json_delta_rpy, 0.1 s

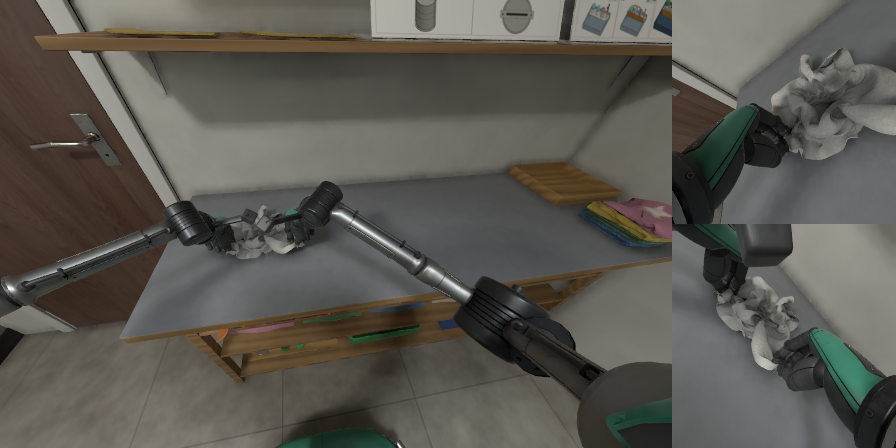R 562 16 844, 0 3 -100, 93 36 1, 0, tips 17 49 120, 29 54 125, 4 53 124, -13 49 121, -27 51 109. L 589 204 815, 2 1 -100, -98 -18 -2, 0, tips 16 -50 119, 24 -58 125, 4 -50 122, -13 -51 122, -27 -53 109. Base. Head -9 34. Camera 150 -13 1281, 73 -12 -68, -15 -99 2

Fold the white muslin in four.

{}
